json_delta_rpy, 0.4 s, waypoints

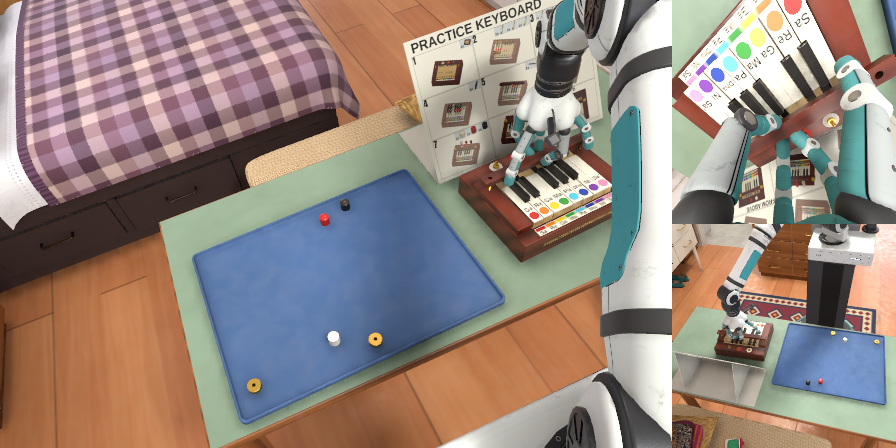R 613 -348 106, -2 -1 -100, 100 5 -2, 18, tips 0 -19 146, 89 -29 145, 10 13 147, -11 13 146, -89 -29 145. Base. Camera 46 195 826, 63 -14 -77, -36 -92 -13

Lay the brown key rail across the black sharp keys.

{"arm": {"position": {"x": -0.2, "y": -0.2, "z": -5.6}, "rotation": {"roll": 0.5, "pitch": 0.0, "yaw": 0.0}, "grip": 0.02, "thumb": {"thumb_x": 0.0, "thumb_y": 7.8, "thumb_z": -3.9}, "index": {"index_x": 0.1, "index_y": 0.0, "index_z": -0.1}, "middle": {"middle_x": 0.6, "middle_y": -5.9, "middle_z": -1.8}, "ring": {"ring_x": 0.1, "ring_y": -5.0, "ring_z": -2.0}, "little": {"little_x": -0.1, "little_y": 0.0, "little_z": -0.1}}}
